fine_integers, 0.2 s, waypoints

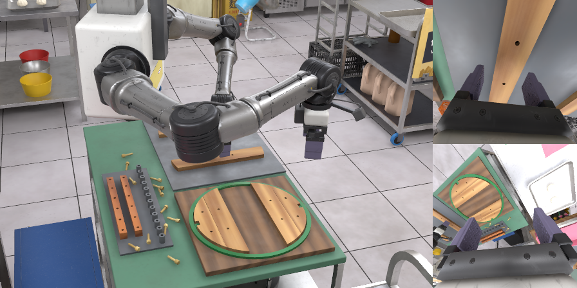R 532 -320 1281, 0 0 -100, 0 -100 0, 94. L 264 249 907, 0 0 -100, -44 90 0, 70. Base. Camera 413 -1539 1982, -8 86 -51, 99 10 1
53212,-31950,128066,-31407,-9,-4,9400,26409,24855,90747,-7122,30596,41,6995,0,0,0

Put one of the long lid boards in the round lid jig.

53264,-32024,128124,-31423,-6,-10,9400,25965,25667,89877,-6468,30727,-3,6995,3,-22,1
